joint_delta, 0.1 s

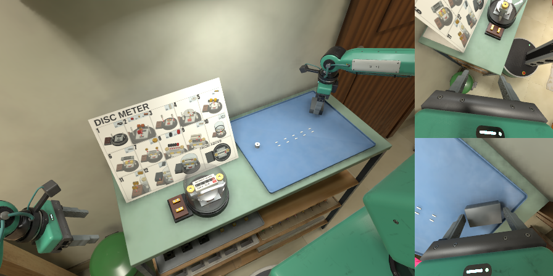R joints 102 65 -118 89 -84 73 -18, 593 -489 30, 0 0 -100, 65 -76 0, 90. L joints 116 86 -113 107 -61 78 -65, 482 433 157, 6 -50 -86, -99 -13 0, 71. Torso joints 594. Base. Camera 109 242 763, 59 -26 -76, -48 -87 -7

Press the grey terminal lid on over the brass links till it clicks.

R500500500499501501499460 L500500500500500500500499 B500500500
